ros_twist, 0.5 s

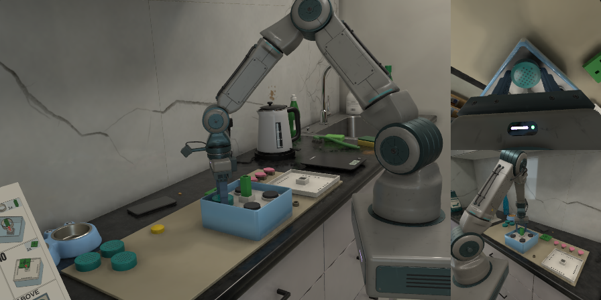R 515 -96 88, -1 0 -100, 34 -94 0, 59. Base. Camera 260 975 506, 21 -95 -25, -98 -20 -7

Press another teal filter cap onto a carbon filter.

twist: {linear: {x: 0.000, y: 0.000, z: 0.008}, angular: {x: 0.02, y: 0.00, z: 0.00}}
gripper: {position: 0.074}
cmd_vel: {linear: {x: 0.000, y: 0.000}, angular: {z: 0.000}}
